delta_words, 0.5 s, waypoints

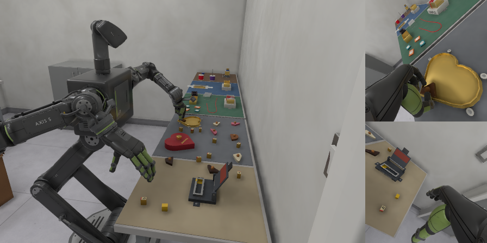R -134 408 606, 0 100 -1, 99 0 -16, 96, tips 15 -12 123, 21 106 124, 4 106 125, -13 107 122, -28 104 102. L 13 595 1474, 1 100 -1, -26 -1 -97, 9, tips 17 -29 106, 18 -62 108, 7 -44 64, -10 -42 56, -22 -42 51. Base. Camera 611, 1 38 92, 100 -3 0

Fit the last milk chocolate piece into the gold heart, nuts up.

R tipaway 0t500500500 L right 43 up 27 near 31 cw 15 open 3t500501500i500496500m500501510r500500507l501502507 B500500500
